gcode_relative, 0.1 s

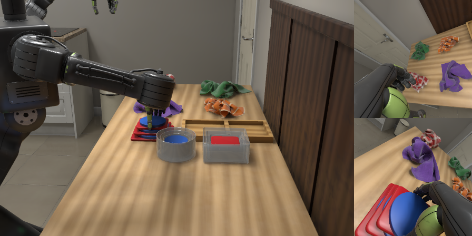R 453 17 60, -2 4 -100, 49 87 2, 96, tips 15 -11 123, 21 106 124, 4 108 125, -12 103 122, -28 102 104. L 398 372 445, 0 0 -100, -100 0 0, 55, tips 15 -12 124, 21 -82 126, 4 -82 125, -12 -83 122, -27 -84 109. Base. Camera -47 -1216 591, 41 83 -37, 90 -44 0

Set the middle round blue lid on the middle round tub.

T1 G91 G1 X0.0 Y0.0 Z0.0 A0.0 B0.0 C0.0 S85.0
T1 M100 (thumb) 0.0 1.6 0.6
T1 M100 (index) 0.1 -2.8 0.9
T1 M100 (middle) 0.0 -1.9 0.5
T1 M100 (ring) 0.1 -2.8 -0.2
T1 M100 (little) 0.5 -1.5 0.4
